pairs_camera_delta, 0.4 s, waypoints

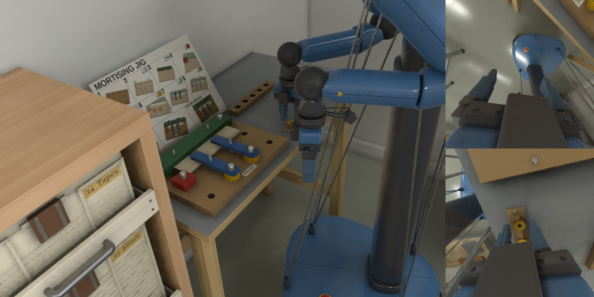R 225 -101 1406, 11 81 58, -78 -29 55, 42. L 218 39 1060, 11 81 58, 22 -59 78, 94. Base. Camera 1596, -11 -81 -58

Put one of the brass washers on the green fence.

R: position x=+1 y=+7 z=+6 grip=-26 | L: position x=+0 y=+0 z=+0 | base forward=+0 left=+0 turn_left=+0.0
